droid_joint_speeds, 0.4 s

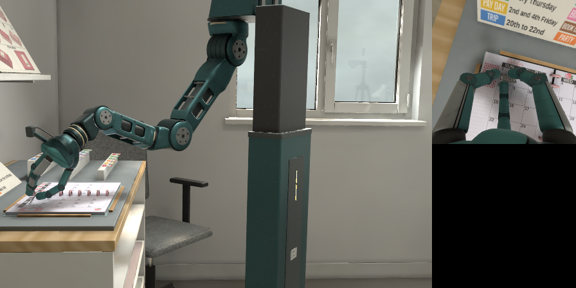R joints -76 35 76 11 -50 131, 261 621 923, 42 39 -82, 41 -89 -22, 18, tips 0 -17 153, 15 9 152, -15 8 153. Torso joints 665. Base. Camera -799 1478 1205, 52 -84 -12, -85 -53 2

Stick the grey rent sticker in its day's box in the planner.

[0.02, 0.05, -0.06, 0.06, -0.05, 0.00, 0.88, 0.000, 0.000, 0.000, 0.000, 0.000, 0.000, 0.000, 0.000, 0.000, 0.000, 0.000, 0.000, 0.000]
